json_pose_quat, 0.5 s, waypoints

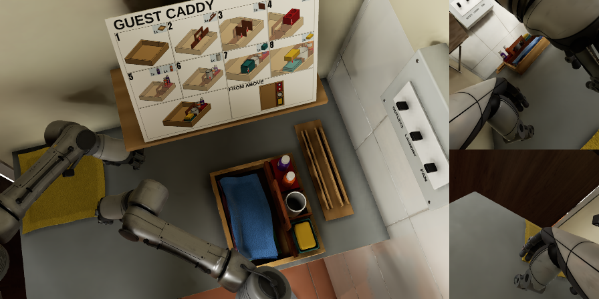R 594 230 918, 0 3 -100, -8 100 3, 37, tips 14 24 134, 25 77 135, 6 77 135, -11 78 131. L 756 242 918, 6 -1 -100, -7 100 -2, 37, tips 14 -24 134, 25 -77 136, 7 -77 135, -11 -78 131. Base. Camera 415 -77 2083, 34 3 -94, 11 -99 1
{"right": {"position": [0.594, 0.230, 0.918], "rotation": [0.002, 0.039, -0.999, -0.016], "gripper": 0.037, "thumb": [0.014, 0.024, 0.134], "index": [0.025, 0.077, 0.135], "middle": [0.006, 0.077, 0.135], "ring": [-0.011, 0.078, 0.131]}, "left": {"position": [0.756, 0.242, 0.918], "rotation": [0.029, -0.037, 0.999, -0.007], "gripper": 0.037, "thumb": [0.014, -0.024, 0.134], "index": [0.025, -0.077, 0.136], "middle": [0.007, -0.077, 0.135], "ring": [-0.011, -0.078, 0.131]}, "base": [0.000, 0.000, 0.000]}

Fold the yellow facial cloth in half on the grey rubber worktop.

{"right": {"position": [0.593, 0.230, 0.919], "rotation": [0.002, 0.042, -0.999, -0.018], "thumb": [0.015, 0.025, 0.134]}, "left": {"rotation": [0.028, -0.041, 0.999, -0.007], "ring": [-0.011, -0.077, 0.131]}, "base": [0.031, 0.006, 0.098]}
